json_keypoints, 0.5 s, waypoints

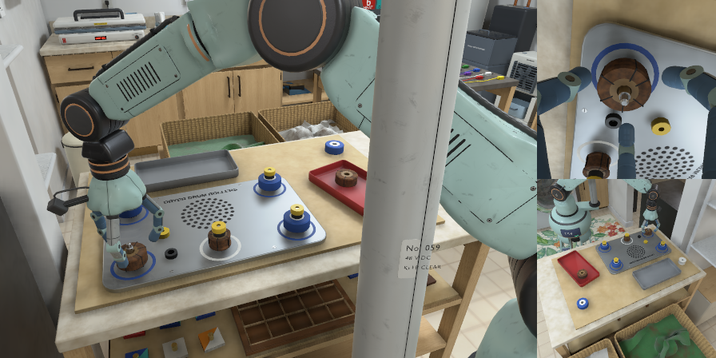R 253 552 69, 0 0 -100, 100 4 0, 73, tips 0 -44 146, 39 22 147, -38 22 147. Base. Camera -303 316 524, 86 -3 -50, -4 -100 0
{"arm": {"points": [254.0, 552.3, 189.1, 207.2, 550.5, 69.4, 299.7, 553.9, 68.9], "thumb": [0.0, -43.9, 146.4], "index": [38.6, 22.4, 146.7], "middle": [-38.4, 22.3, 147.0]}, "base": [0.0, 0.0, 0.000]}

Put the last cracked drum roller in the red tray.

{"arm": {"points": [254.0, 551.7, 178.1, 211.2, 550.5, 58.2, 295.8, 553.6, 57.9], "thumb": [0.0, -38.9, 140.4], "index": [34.5, 19.3, 141.7], "middle": [-33.3, 19.3, 141.0]}}
